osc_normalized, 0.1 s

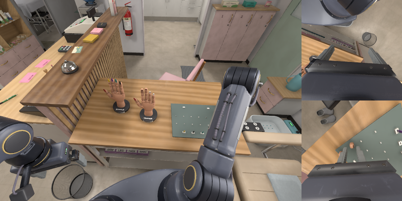R 400 -623 64, 0 0 -100, -64 77 0, 29. L 221 213 292, 0 0 -100, 0 100 0, 110. Camera 46 -22 738, 63 -18 -76, -27 -96 0

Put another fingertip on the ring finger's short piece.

[0.002, -0.002, -0.060, 0.001, 0.005, 0.027, 0.48, 0.000, 0.000, 0.000, 0.000, 0.000, 0.000, -1.00]
